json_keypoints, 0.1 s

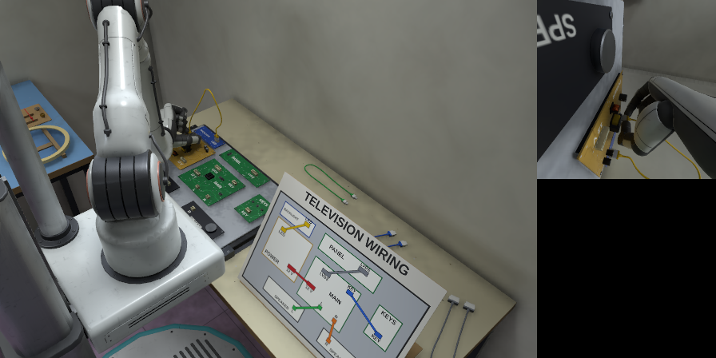R 457 463 55, 87 6 -50, -3 100 8, 2, tips 23 49 154, 26 81 157, 9 64 89, -14 62 79, -31 59 72. Base. Camera -142 -636 967, 47 57 -67, 77 -64 0
{"arm": {"points": [352.7, 455.8, 114.0, 456.9, 452.5, 53.7, 456.3, 474.1, 55.4], "thumb": [23.0, 49.2, 154.5], "index": [26.2, 80.5, 157.0], "middle": [9.1, 63.8, 88.9], "ring": [-14.2, 61.7, 79.0], "little": [-31.3, 59.4, 71.9]}, "base": [0.0, 0.0, 0.000]}

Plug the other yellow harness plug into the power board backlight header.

{"arm": {"points": [352.4, 454.5, 111.4, 456.6, 451.9, 51.1, 456.1, 471.8, 52.6], "thumb": [26.0, 63.2, 148.5], "index": [28.1, 67.0, 150.0], "middle": [9.1, 63.9, 88.8], "ring": [-14.5, 61.0, 79.1], "little": [-30.7, 60.0, 72.2]}}
